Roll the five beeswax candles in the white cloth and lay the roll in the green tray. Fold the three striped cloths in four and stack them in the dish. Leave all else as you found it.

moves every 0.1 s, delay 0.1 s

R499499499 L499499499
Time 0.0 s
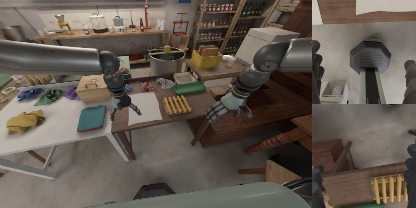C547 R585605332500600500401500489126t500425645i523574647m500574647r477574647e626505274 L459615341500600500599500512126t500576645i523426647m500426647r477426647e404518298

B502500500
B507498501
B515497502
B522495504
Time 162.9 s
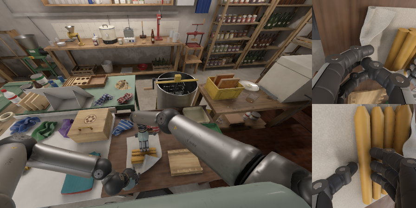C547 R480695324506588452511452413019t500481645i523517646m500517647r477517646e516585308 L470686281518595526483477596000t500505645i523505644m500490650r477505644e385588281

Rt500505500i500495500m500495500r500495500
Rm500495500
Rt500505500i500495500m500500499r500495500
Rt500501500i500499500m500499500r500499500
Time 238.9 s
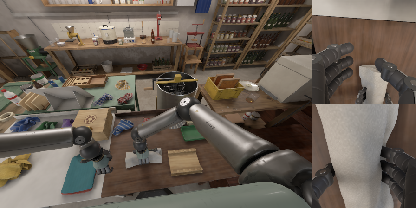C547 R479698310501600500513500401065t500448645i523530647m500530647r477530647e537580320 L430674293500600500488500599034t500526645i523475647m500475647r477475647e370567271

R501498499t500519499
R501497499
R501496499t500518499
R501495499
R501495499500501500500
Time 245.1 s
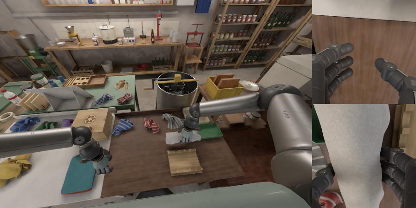C547 R553679341499600509512509401065t500448645i523529647m500530647r477530647e609560313 L430673293500600500488500599034t500526645i523475647m500475647r477475647e369566271

R520498507501500500500e514505489
R521499507
R521499508501500500500
R520499507501500500500
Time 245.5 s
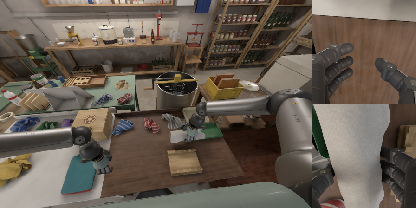C547 R562680345499600510512510401065t500448645i523529647m500530647r477530647e614561309 L430674293500600500488500599034t500526645i523475647m500475647r477475647e369567271

R520498508502500500500
R520498508
R520498507
R521499507501500500500
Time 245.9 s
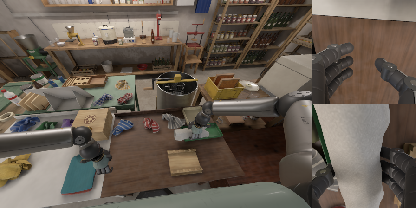C547 R570680349499599511512511401065t500448645i523529647m500530647r477530647e619561305 L430674293500600500488500599034t500526645i523475647m500475647r477475647e369567271

R520499507
R520498508501500500500e507506492
R520498508
R520499506501501500500
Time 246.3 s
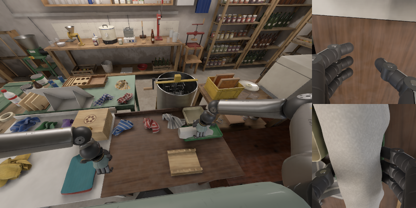C547 R580680353498599512512512402065t500448645i523529647m500530647r477530647e622562301 L430674293500600500488500599034t500526645i523475647m500475647r477475647e369567271

R520499507502501500500
R520499507
R520501507
R519503506501500500500
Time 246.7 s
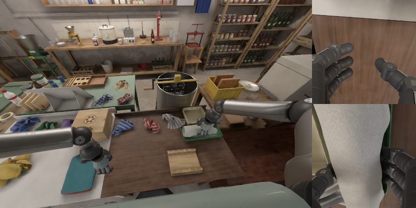C547 R589681357498599514512514402065t500448645i523529647m500530647r477530647e624562299 L430674293500600500488500599034t500526645i523475647m500475647r477475647e369567271

R516506504
R513507502
R508506501
R504504500
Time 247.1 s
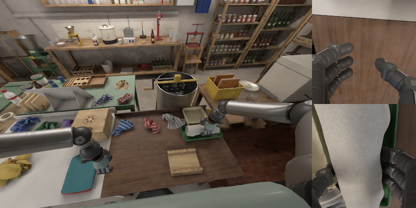C547 R595684359498599514512514402065t500448645i523529647m500530647r477530647e624564299 L430674293500600500488500599034t500526645i523475647m500475647r477475647e368567271

R501502499
hold
hold
hold
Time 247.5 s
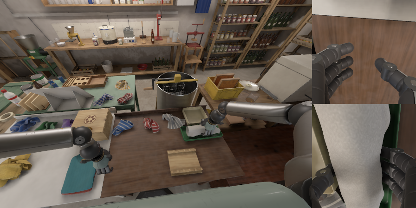C547 R596686359498599514512514402065t500448645i523529647m500530647r477530647e624564299 L430674293500600500488500599034t500526645i523475647m500475647r477475647e369567271

hold
hold
R499497499
R498497499
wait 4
R500499499
R500500499
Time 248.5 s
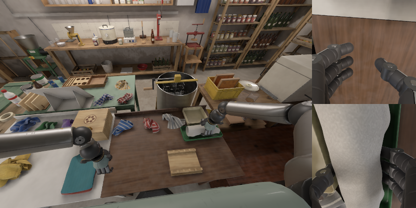C547 R595685359498599514512514402065t500448645i523529647m500530647r477530647e624564299 L430674293500600500488500599034t500526645i523475647m500475647r477475647e369567271

R499501499500499500500
R498503499
R498504498
R499505498
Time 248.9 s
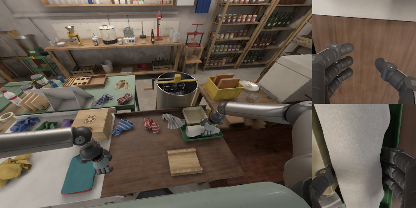C547 R595687359498599514512514402065t500448645i523529647m500530647r477530647e623565299 L430674293500600500488500599034t500526645i523475647m500475647r477475647e369567271

R499505499
R499505499
R498504499
R499503499
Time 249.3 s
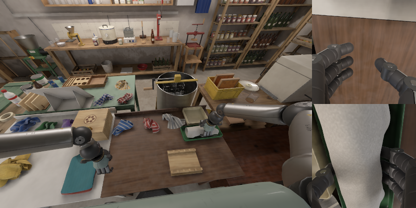C547 R595690359498599514512514402065t500448645i523529647m500530647r477530647e622567300 L430674293500600500488500599034t500526645i523475647m500475647r477475647e369567271

R499502499
R499501499
hold
hold
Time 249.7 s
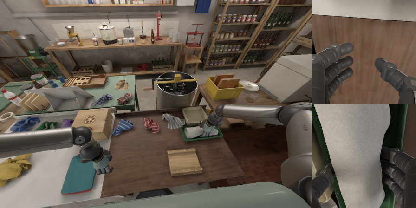C547 R595692359498599514512514402065t500448645i523529647m500530647r477530647e621568301 L430674293500600500488500599034t500526645i523475647m500475647r477475647e369567271

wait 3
R500499499
hold
R499499498
R499500499
R500501499
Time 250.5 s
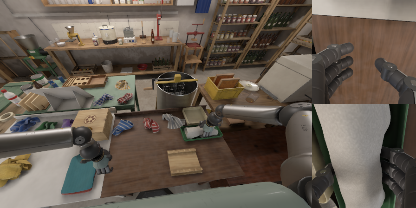C547 R595693359498599514512514402065t500448645i523529647m500530647r477530647e621568301 L430674293500600500488500599034t500526645i523475647m500475647r477475647e369567271

R500500499
R500500499
R500501499
R500501498
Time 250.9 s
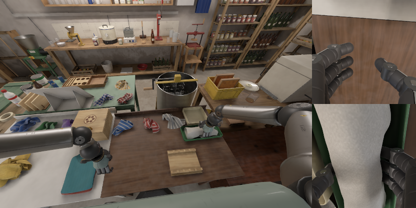C547 R595694359498599514512514402065t500448645i523529647m500530647r477530647e621569301 L430674293500600500488500599034t500526645i523475647m500475647r477475647e369567271

R499500498
R499501498
R500502499
R500501499
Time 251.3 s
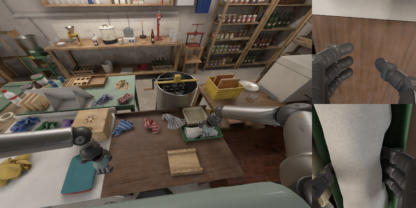C547 R594695359498599514512514402065t500448645i523529647m500530647r477530647e620570301 L430674293500600500488500599034t500526645i523475647m500475647r477475647e369567271

R500500499
R500500499
R500501499
R499501499
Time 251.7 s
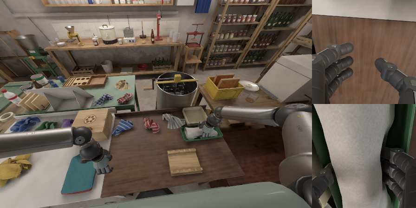C547 R595696359498599514512514402064t500448645i523529647m500529647r477530647e620570302 L430674293500600500488500599034t500526645i523475647m500475647r477475647e369567271

R500498499
R500498499
hold
hold
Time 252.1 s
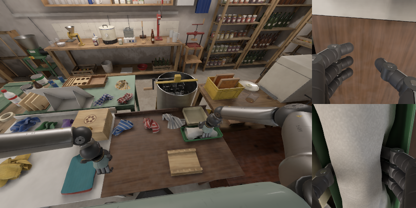C547 R595696359498599514512514402064t500448645i523529647m500529646r477529646e620570302 L430674293500600500488500599034t500526645i523475647m500475647r477475647e369567271

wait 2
R500498500499501500500
R499499501t500515500i500493499m500493499r500494499
R499500501499500499500t500514500i500497499m500497499r500497499
R499499500t500512500i500505500m500505500r500505500
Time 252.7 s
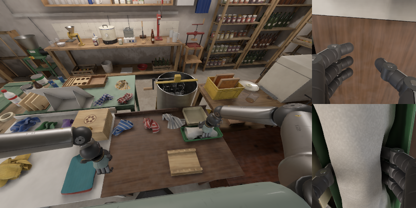C547 R595696360499599513512513401064t500448645i523529647m500529646r477530647e619571303 L430674293500600500488500599034t500526645i523475647m500475647r477475647e369567271

R499499501499500500500t500510500i500511500m500511500r500510500
R500500501t500510500i500510500m500510500r500510500
R500500501499500500500t500506500i500511499m500510500r500510500
Rt500505500m500508500r500506500
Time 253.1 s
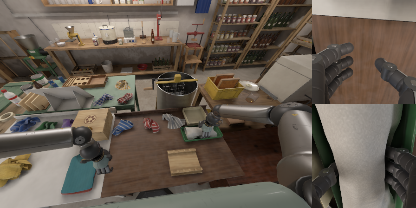C547 R595696361499599511512511401066t500455645i523538647m500539646r477539647e617571304 L430674293500600500488500599034t500526645i523475647m500475647r477475647e369567271

R500501500499500500500t500501500i500509499m500509500r500506500
R500501500m500507500r500504500
R500501500499500500500t500496500i500508500m500508500r500506500
Rt500495500i500507500m500507500
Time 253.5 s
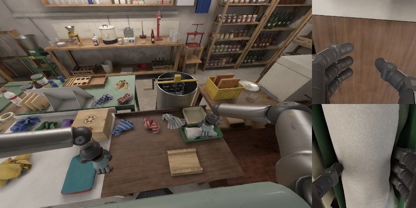C547 R594696362499600509512509401070t500458645i523545646m500545646r477544646e616571305 L430674293500600500488500599034t500526645i523475647m500475647r477475647e369567271

Rt500494500
R501501499500500499500t500493500
Rt500492500m500505500
Rt500491500i500505500
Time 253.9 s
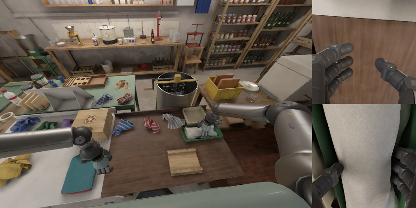C547 R594696362499600509512509401071t500458645i523547646m500547647r477547647e616571306 L430674293500600500488500599034t500526645i523475647m500475647r477475647e369567271

Rt500490500
Rt500489500i500504500m500504500
Rt500488500r500501500
Rt500487500
Rt500486500i500504500m500504500
R500501499t500485500r500502500
R500500499t500485499
R500499500t500484498
R500498500499500501500t500484498i500506499m500506499
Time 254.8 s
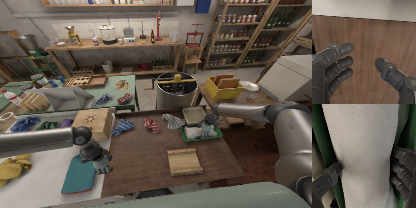C547 R594696361500600508512508401072t500456645i523545647m500545647r477545647e616571306 L430674293500600500488500599034t500526645i523475647m500475647r477475647e369567271

R500497500t500483498r500504499
R500496500t500483498i500507499m500507499
R500495500t500483498i500507499r500505499
R500496500500500500500t500483498
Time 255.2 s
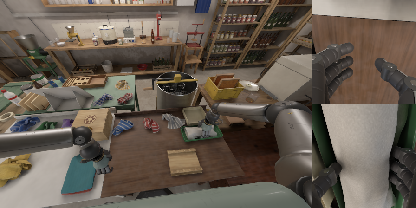C547 R594695361499600507512507401076t500453645i523546647m500546647r477546646e616571306 L430674293500600500488500599034t500526645i523475647m500475647r477475647e369567271

R500497499
Rt500497500i500501500m500501500r500499500
Rt500505500i500497500m500497500r500497500
Rt500509500i500495500m500495500r500495500
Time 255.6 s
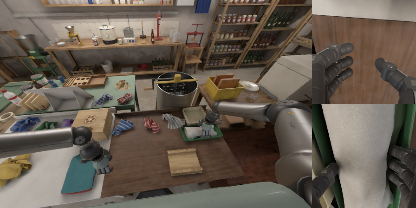C547 R594694361499600506512506401079t500451645i523547646m500547646r477546646e616570306 L430674293500600500488500599034t500526645i523475647m500475647r477475647e369567271

hold
Rt500499500i500501500m500501500r500502500
hold
hold
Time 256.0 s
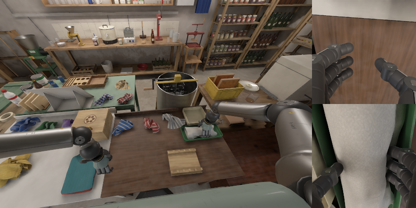C547 R594694361499600507512507401070t500456645i523544647m500543647r477543646e616570306 L430674293500600500488500599034t500526645i523475647m500475647r477475647e369567271

hold
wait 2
R500498498t500497500i500503500m500503500r500503500
R500496498t500495500i500504500m500504500r500504500
R500493499t500496500i500504500m500504500
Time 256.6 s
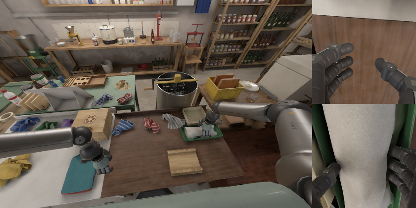C547 R595694361499600507512507401077t500452645i523547647m500547647r477547646e616570305 L430674293500600500488500599034t500526645i523475647m500475647r477475647e369567271

R500491499499500500500
R499489499
R499488499499500499500
R499488499
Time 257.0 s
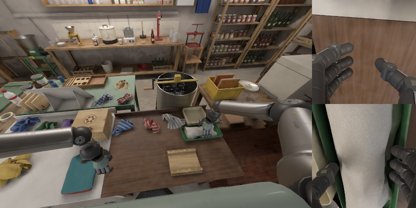C547 R594690361499600506512506401083t500449645i523550647m500549647r477549646e617568305 L430674293500600500488500599034t500526645i523475647m500475647r477475647e369567271

R498488498499500500500
R498488498499500500500
R498488498498500500500
R498488499
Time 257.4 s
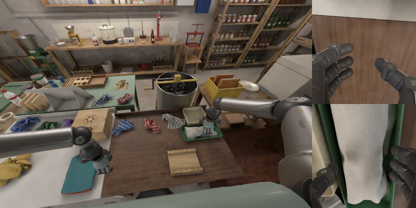C547 R594685361500600504512504401083t500449645i523550647m500549647r477549646e618565305 L430674293500600500488500599034t500526645i523475647m500475647r477475647e369567271

R498488499499500500500
R499488498499500499500
R499488498498500499500
R498489498
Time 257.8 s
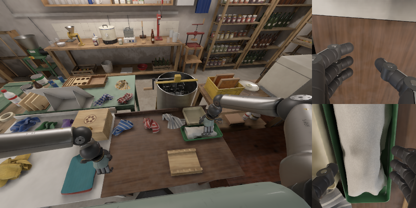C547 R593680360500600502512502401083t500449645i523550647m500549647r477549646e619563305 L430674293500600500488500599034t500526645i523475647m500475647r477475647e369567271

R498491498499500500500
R499493499499500500500
R499494499
hold
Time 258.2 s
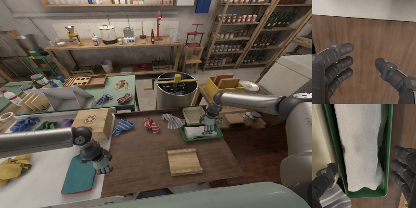C547 R593677360500600500512500401083t500449645i523550647m500549647r477549646e619561305 L430674293500600500488500599034t500526645i523475647m500475647r477475647e369567271

hold
hold
R495498500 L503497500
R490496500 L508494502
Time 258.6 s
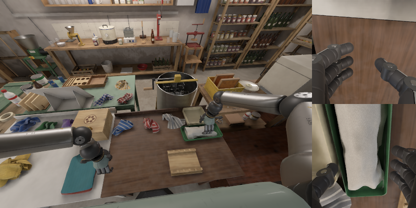C547 R592676360500600500512500401083t500449645i523550647m500549647r477549646e618561305 L430673293500600500488500599034t500526645i523475647m500475647r477475647e369567271

R484494501 L513492504
R479493502 L517489505
R474491503 L520487505
R471490503e485496513 L522485507
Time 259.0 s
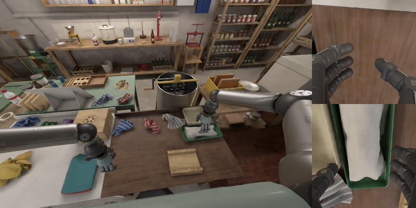C547 R583673361500600500512500401083t500449645i523550647m500549647r477549646e615560308 L437669296500600500488500599034t500526645i523475647m500475647r477475647e373566278

R470489503e484494513 L523484508
R469489503 L524484507
R470490502 L524485506e523485527
R470489503 L524485506e524480527
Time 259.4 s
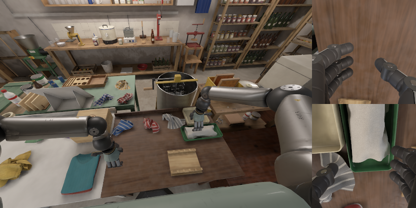C547 R570669363500600500512500401083t500449645i523550647m500549647r477549646e609558313 L448662299500600500488500599034t500526645i523475647m500475647r477475647e382562289

R474490503 L521486506
R476491502 L518488506e518488516
R482494501 L513491504e515486513
R487495500 L510493502e513488510
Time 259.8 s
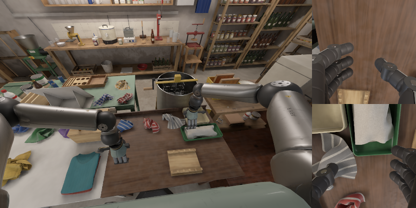C547 R560666364500600500512500401083t500449645i523550647m500549647r477549646e603558316 L456657302500600500487500599034t500526645i523475647m500475647r477475647e390556296

R494497499
L501498499
hold
hold
hold
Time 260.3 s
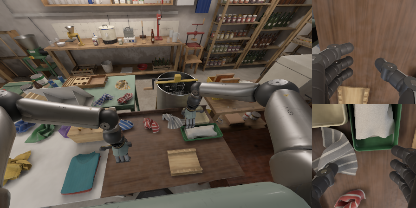C547 R558665364500600500512500401083t500449645i523550647m500549647r477549646e603557317 L457656303500600500488500599034t500526645i523475647m500475647r477475647e391554298

hold
L499500499
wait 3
B503499500
B512494500
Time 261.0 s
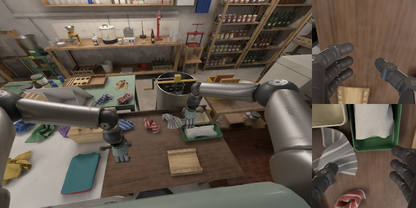C547 R558665364500600500512500401083t500449645i523550647m500549647r477549646e603557317 L457656303500600500488500599034t500526645i523475647m500475647r477475647e391554298

L500500500 B524488500
B534484500
B538483500
B536484500
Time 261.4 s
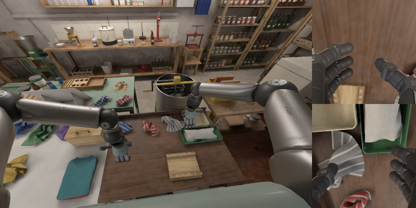C546 R558665365500600500512500401083t500449645i523550647m500549647r477549646e603558321 L457656304500600500488500599034t500526645i523475647m500475647r477475647e392554301

B528487501
B516493501
hold
hold
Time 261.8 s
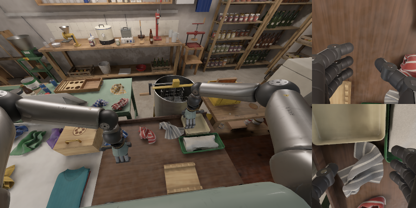C547 R558666362500600499512499401083t500449645i523550647m500549647r477549646e602557314 L457656301500600500488500599034t500526645i523475647m500475647r477475647e390554294

hold
hold
hold
hold
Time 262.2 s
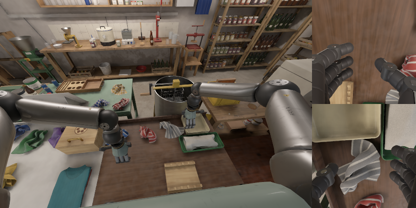C546 R558665365500600500512500401083t500449645i523550647m500549647r477549646e603558318 L457656303500600501488499599034t500526645i523475647m500475647r477475647e392554299

hold
hold
hold
hold
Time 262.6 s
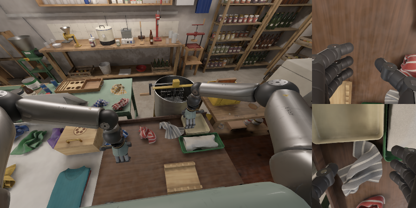C547 R558665364500600500512500401083t500449645i523550647m500549647r477549646e603557317 L457656302500600500488500599034t500526645i523475647m500475647r477475647e391554297

R500501499 L500502500
R500508500e497510502 L500508500e500509500
R500516500e497518502 L500516499e500517500
R500520499e498522501 L500520499e500521500
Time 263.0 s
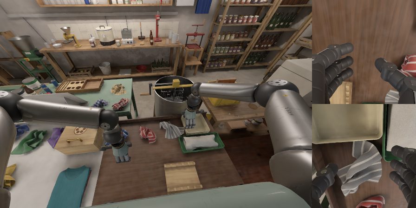C547 R558665364500600500512500401083t500449645i523550647m500549647r477549646e602559317 L457657303500600500488500599034t500526645i523475647m500475647r477475647e391556298

R499518499e498520501 L500518499e500519500
R499513498e498515501 L500513498e500515500
hold
L499500499
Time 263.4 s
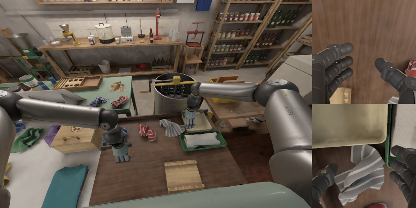C547 R558665364500600500512500401083t500449645i523550647m500549647r477549646e603557317 L457656302500600500488500599034t500526645i523475647m500475647r477475647e391554297

hold
hold
R500500499
Rt500499500i500501500m500501500r500501500
Rt500495501i500510500m500505501r500508500
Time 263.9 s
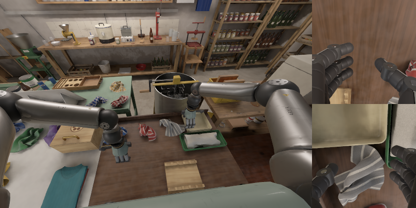C547 R558665364500600500512500401083t500449645i523550647m500550647r477550646e603557317 L457656303500600500488500599034t500526645i523475647m500475647r477475647e391554297

Rt500488502i500528497m500513502r500524498
Rt500480501i500540490m500520501r500541491
Rt500482500i500538486m500519499r500541486
Rr500528487
